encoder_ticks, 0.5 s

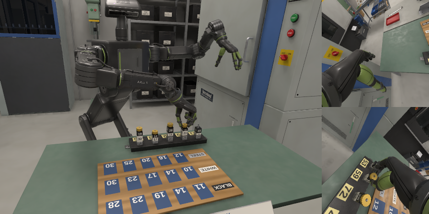R joints 86 29 -97 94 83 -44 4, 502 -2 99, 0 -1 -100, 46 89 -1, 18, tips 16 30 124, 24 64 125, 7 63 125, -10 42 56, -22 42 51. L joints 93 64 -62 103 76 -90 35, 501 330 335, 0 0 -100, -100 0 0, 96, tips 15 12 123, 21 -106 124, 4 -106 125, -13 -107 122, -28 -104 102. Torso joints 349. Base. Camera 994 -674 480, -65 68 -34, 71 70 3
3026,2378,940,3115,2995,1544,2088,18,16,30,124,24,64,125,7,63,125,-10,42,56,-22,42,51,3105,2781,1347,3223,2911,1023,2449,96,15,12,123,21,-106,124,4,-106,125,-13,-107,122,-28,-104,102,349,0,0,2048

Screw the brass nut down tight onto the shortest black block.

3017,2326,937,3225,2593,1296,2857,4,17,38,122,23,60,124,6,58,124,-10,43,56,-22,41,51,3103,2781,1346,3224,2910,1025,2449,96,15,12,123,21,-106,124,4,-106,125,-13,-107,122,-28,-104,102,350,0,0,2048
